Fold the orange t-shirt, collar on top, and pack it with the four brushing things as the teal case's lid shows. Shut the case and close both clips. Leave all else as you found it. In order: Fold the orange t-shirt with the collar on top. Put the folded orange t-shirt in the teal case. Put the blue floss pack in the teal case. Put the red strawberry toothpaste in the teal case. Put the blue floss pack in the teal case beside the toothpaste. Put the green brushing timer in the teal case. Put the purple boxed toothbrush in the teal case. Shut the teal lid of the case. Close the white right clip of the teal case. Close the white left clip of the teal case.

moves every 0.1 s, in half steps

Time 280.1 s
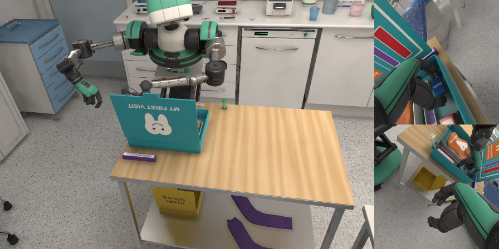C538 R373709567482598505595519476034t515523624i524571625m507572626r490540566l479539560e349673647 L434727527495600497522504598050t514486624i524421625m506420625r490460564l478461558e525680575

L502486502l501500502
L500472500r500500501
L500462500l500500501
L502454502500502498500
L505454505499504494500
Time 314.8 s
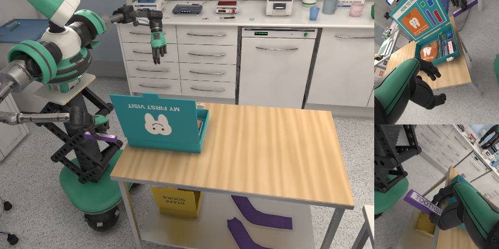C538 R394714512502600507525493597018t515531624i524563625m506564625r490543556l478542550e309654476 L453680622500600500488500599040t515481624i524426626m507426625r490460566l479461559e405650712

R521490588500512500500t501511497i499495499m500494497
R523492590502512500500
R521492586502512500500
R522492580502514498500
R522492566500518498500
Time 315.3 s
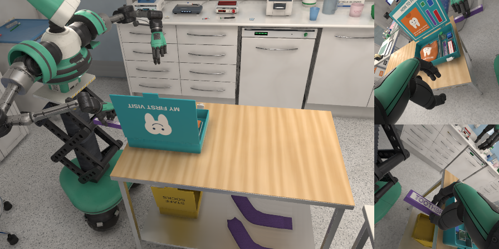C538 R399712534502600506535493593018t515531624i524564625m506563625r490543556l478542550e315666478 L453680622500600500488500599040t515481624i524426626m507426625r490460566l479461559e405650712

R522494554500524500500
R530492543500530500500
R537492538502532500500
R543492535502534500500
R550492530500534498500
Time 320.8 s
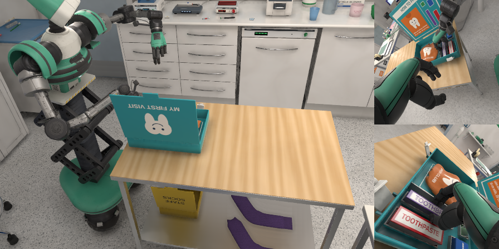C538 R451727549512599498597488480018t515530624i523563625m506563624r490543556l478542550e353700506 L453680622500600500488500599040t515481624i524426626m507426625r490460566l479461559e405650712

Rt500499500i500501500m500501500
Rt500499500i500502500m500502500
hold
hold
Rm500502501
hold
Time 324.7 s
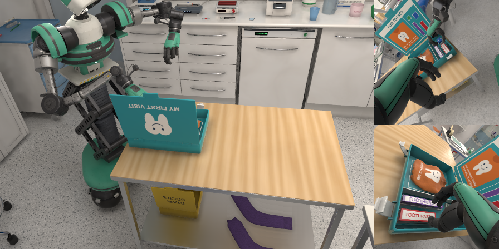C538 R440713554510599493582488444030t514524624i523569625m506569625r490540566l478539560e337696547 L471680620500600500526500596040t515481624i524426626m507426625r490460566l479461559e459650721

hold
hold
hold
hold
R491494495505502495500
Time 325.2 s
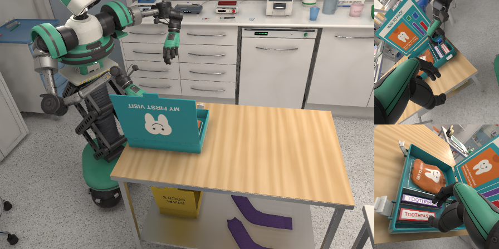C538 R440713554510599494582488444030t514524624i523569625m506569625r490540566l478539560e337696547 L470680620500600500526500596040t515481624i524426626m507426625r490460566l479461559e460650721

R478486486510502489500
R463478474515504482500
R456474471519506479500
R451470466524506475500
R449468464526506474500i500501500m500501500
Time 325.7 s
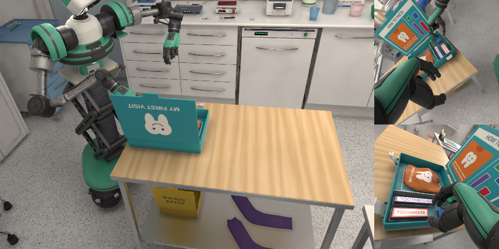C538 R431707548527596508577484439030t514524624i523569625m506569625r490540566l478539560e322696546 L470680619500600500526500596040t515481624i524426626m507426625r490460566l479461559e459649721

R451468462527508472500
R453468462527508472500t501499500
R457468463527508472500e414476505
R459470463527506472500
R461472464527506472500
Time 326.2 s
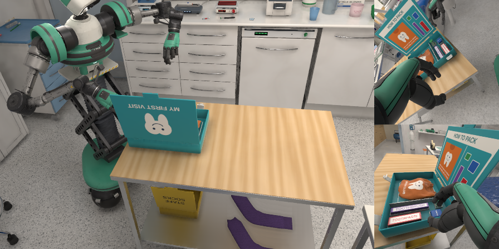C538 R420698539550582527569481430032t515523624i523570625m506570625r490540566l478539560e300691547 L470680619500600500526500596040t515481624i524426626m507426625r490460566l479461559e459649721

R463472464527506472500t500499500i500501500m500501500
R465470464527508472500
R465472466527508472500
R465474466527508472500
R467474467525508471500i500501500m500501500
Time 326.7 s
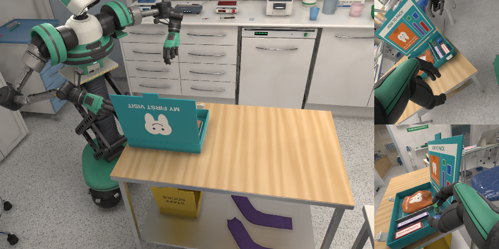C538 R412691531570560539559482422033t515523624i523571625m506571625r490540566l478539560e285687552 L470680620500600500526500596040t515481624i524426626m507426625r490460566l479461559e459649721

R471474465527508472500
R473474466526506474500t500499500
R475476464527506472500
R477476464527508472500e490514525
R481478465527508472500
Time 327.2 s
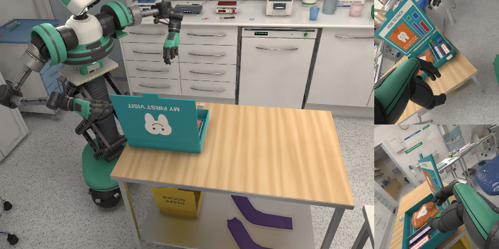C538 R407683523584531545550487415035t515522624i523572625m506572625r490540566l478539560e280688559 L470680619500600500526500596040t515481624i524426626m507426625r490460566l479461559e459649721

R485478463525506471500
R494478463527506472500
R500480464527506472500
R506480462527508472500
R510482461527508472500
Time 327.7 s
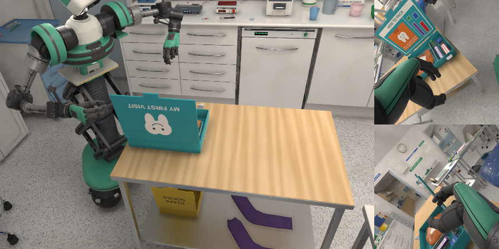C538 R406677513590500543543496410035t515522624i523572625m506572625r490540566l478539560e287698565 L470680619500600500526500596040t515481624i524426626m507426625r490460566l479461559e459650721

R514482462524508473500
R516484464522506475500
R515486470519506481500
R511490479514504486500
R506494489507502491500
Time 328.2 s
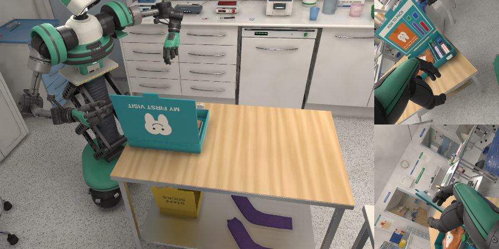C538 R410672506590478538539503408035t515522624i523572625m506572625r490540566l478539560e297705566 L470680619500600500526500596040t515481624i524426626m507426625r490460566l479461559e459650721

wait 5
R498500500
hold
hold
hold
R508500499
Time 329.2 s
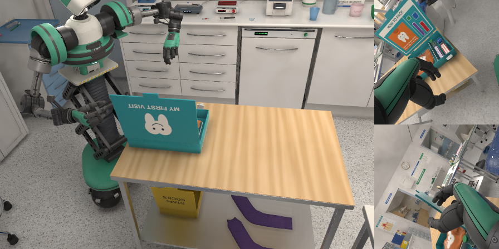C538 R410672506590477538539503408035t515522624i523572625m506572625r490540566l478539560e299706567 L470680619500600500526500596040t515481624i524426626m507426625r490460566l479461559e459650721

R516500498i500501500
R527498496t500504500i500499500m500498500r500500499l500500499
R533498495t500502500r500499500
R537500494t500503500i500499500r500500499
R539500494t500506499i500497500m500496499r500500498l501501498
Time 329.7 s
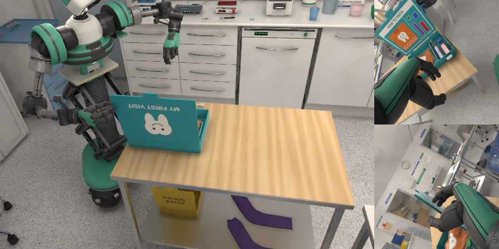C538 R417672504590477538539503408031t515525624i523571625m506570625r490540566l478539559e303706564 L470680619500600500526500596040t515481624i524426626m507426625r490460566l479461559e459650721

R539500494t500499500i500501500m500499500r500501500l501500500
R537498494t500503500i500498500m500498500
R529498494t500498501m500500501r500500502
R521500495t500501500i500499500m500499500r500500501
R510500498t500499500i500499500m500501500
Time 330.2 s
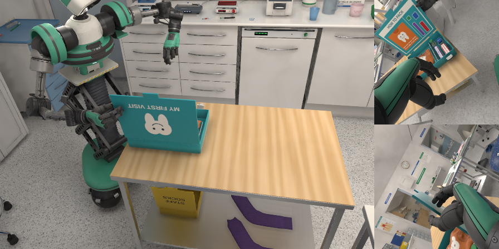C538 R425672503590477538539503408027t515526624i523569625m506568625r490540566l479539559e309706560 L470680619500600500526500596040t515481624i524426626m507426625r490460566l479461559e459650721

Rt500499500m500501500
hold
hold
R501498508498500502500e489492494
R504496517491500503500m500499500
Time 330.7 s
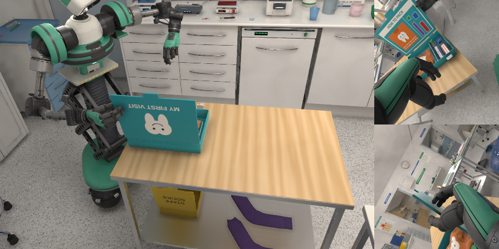C538 R425672504590478538539502408028t515526624i523569625m506569625r490540566l479539559e309705559 L470680619500600500526500596040t515481624i524426626m507426625r490460566l479461559e459649721

R504494527485500506500
R507494533481500505500
R508494540477500507500
R509496544477500507500
R509496544474500508500
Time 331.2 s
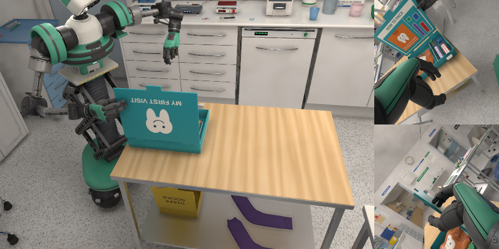C538 R427672513591490540539488409028t515525624i523569625m506568625r490540566l479539559e305704559 L470680619500600500526500596040t515481624i524426626m507426625r490460566l479461559e459649721

R508498544474500508500
R508500544474500508500
R509504546476500509500
R509504544475500506500
R509506544475500506500
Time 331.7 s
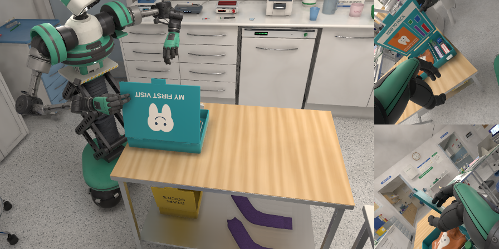C538 R429673524591505541540471413028t515525624i523569625m506568625r490540566l479539559e301701557 L470680619500600500526500596040t515481624i524426626m507426625r490460566l479461559e459649721

R509510544474500508500
R509510544476500509500
R508514542476502509500
R508514542474502508500
R508518540474500508500
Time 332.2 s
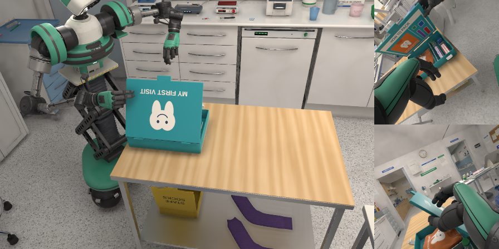C538 R431677534591520537542456421028t515525624i523569625m506568625r490540566l479539559e302705562 L470680620500600500526500596040t515481624i524426626m507426625r490460566l479461559e459649721

R508518540475500506500
R506522539475500506500
R506522537475502506500
R507524535474502508500
R509526536476502509500
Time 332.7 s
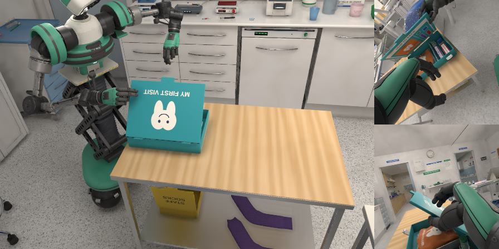C538 R433682542590531531544443430028t515525624i523569625m506568625r490540566l479539559e303708568 L470680619500600500526500596040t515481624i524426626m507426625r490460566l479461559e459649721

R507528535476500509500
R507530533475502506500
R505530531475502506500t500501500
R505532531475502506500
R506534529475502506500
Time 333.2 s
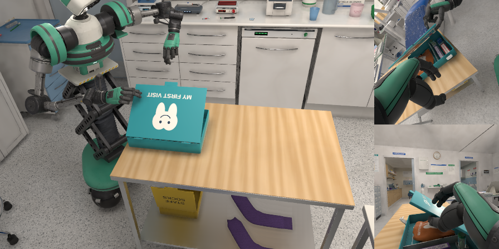C538 R435691551588543520547431444028t515525624i523569625m506568625r490540566l479539559e303710573 L470680620500600500526500596040t515481624i524426626m507426625r490460566l479461559e459649721

R506536529475502506500
R504536525475502506500
R504536525476502509500
R505538521474502508500
R505538521475502506500
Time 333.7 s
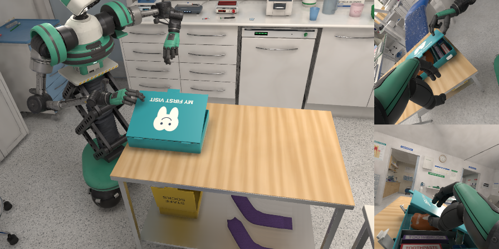C538 R436701556585552508550424460028t515525624i523569625m506568625r490540566l479539559e302712578 L470680620500600500526500596040t515481624i524426626m507426625r490460566l479461559e459649721

R503540519475502506500
R501542518477502507500t500502500
R502540514477502505500
R502536512479502505500
R503530509481502505500
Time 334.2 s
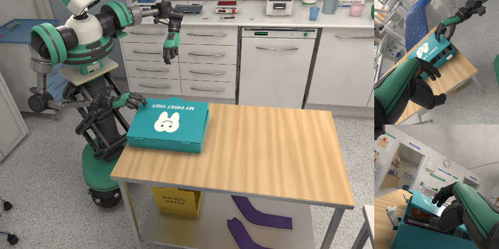C538 R436711560583556496553419474028t515526625i523569625m506568625r490540566l479539559e302713582 L470680619500600500526500596040t515481624i524426626m507426625r490460566l479461559e459649721

R501522506487502504500
R499512504494500501500
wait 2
R500498500500500500500
hold
Rt501500500
R500498500
hold
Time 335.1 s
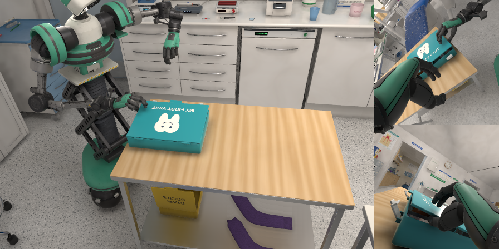C538 R437713560582556493554419478028t515525625i523569625m506568625r490540566l479539559e302713583 L470680619500600500526500596040t515481624i524426626m507426625r490460566l479461559e459649721

R500498500
hold
R500498500
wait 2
R498500502t501502499
R494502501
R492502501
R490502500t500501500
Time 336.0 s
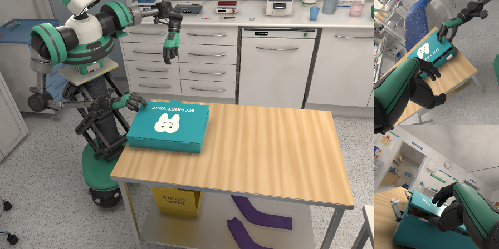C538 R436713560582556493554419478028t516526624i523569625m506568625r490540566l479539559e301713584 L470680620500600500526500596040t515481624i524426626m507426625r490460566l479461559e459649721

R490500502
R490500502
R490500502t499500500
R490500500
R490500500t499499500
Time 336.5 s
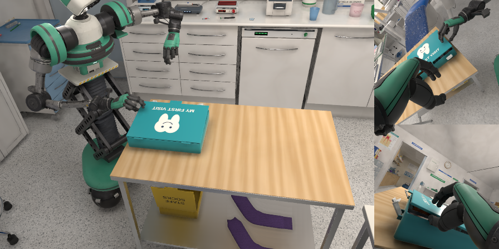C538 R433713561582556493554419478027t515527624i523569625m506568625r490540566l479539559e298712584 L470680620500600500526500596040t515481624i524426626m507426625r490460566l479461559e459649721

R490500500
R490500502
R490500502t499499501
R491500503
R491500503
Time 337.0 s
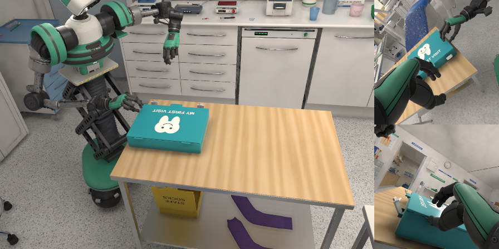C538 R431714561582556493554419478028t514525625i523569625m506568625r490540566l479539559e296711584 L470680620500600500526500596040t515481624i524426626m507426625r490460566l479461559e459649721

Rt501500500
hold
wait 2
R500500500498500502500 L493506491496500501500t500499500i500501500m500501500
R500500500496500501500 L487514482492500501500t500498500i500502500m500503500
R500502500494500501500 L480526471488500502500t500497500m500502500
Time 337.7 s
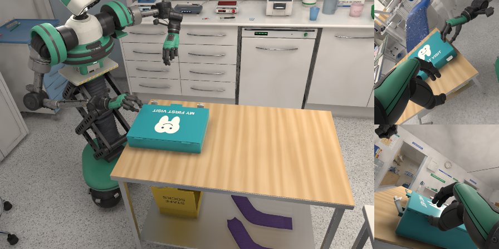C538 R430714561582557492554419479028t515525625i523569625m506568625r490540566l479539559e295711585 L469682618499600498526502596038t515480624i524427626m507427625r490460566l479461559e459650721

R500504500494502501500 L477532464483500504500t500493499i500504499m500503499r500500497l500499498
R500506500494502501500 L472540459479500505500t500497500i500503500m500503500r500500501l500500501
R502506502492502501500 L470544459477500505500t500498500i500502500m500502500r501500500l500500501
R502506502491500503500 L472548459475500502500t500501501r500500502
R502506502491500503500 L472550461475500502500t500497500i500504500m500504500
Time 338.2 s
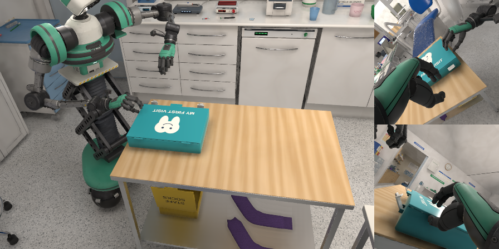C538 R431715561581557488555418483028t515525625i523569625m506568625r490540566l479539559e296711586 L462691607496598481526519595031t515476624i524430625m507430625r490460566l478461560e459653721

R500506500491500503500 L473552464477500505500
R500508500492500501500 L475552466477500505500t500498500i500501500m500501500
R500510500492502501500 L477554468477498505500t500494499i500503499m500502499r500500498l501500498
R500510500 L476556470477498503500t500497500i500504500m500504500r500500499l501500500
R500510500 L478560472479500503500t500497500
